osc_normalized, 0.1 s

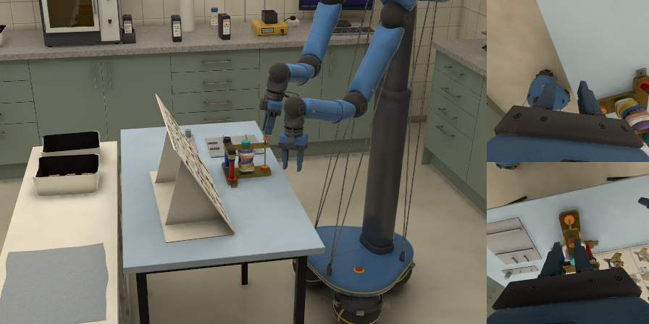R 575 149 176, 19 -5 -98, 25 97 0, 25. L 573 344 106, 0 0 -100, 71 -71 0, 41. Base. Camera 1590 2093 1065, -39 -82 -42, -90 43 0

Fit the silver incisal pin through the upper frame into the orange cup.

[-0.077, -0.054, 0.000, 0.000, 0.000, 0.000, 0.48, -0.093, 0.111, -0.001, -0.001, -0.002, 0.073, 0.12, 0.000, 0.000, 0.000]
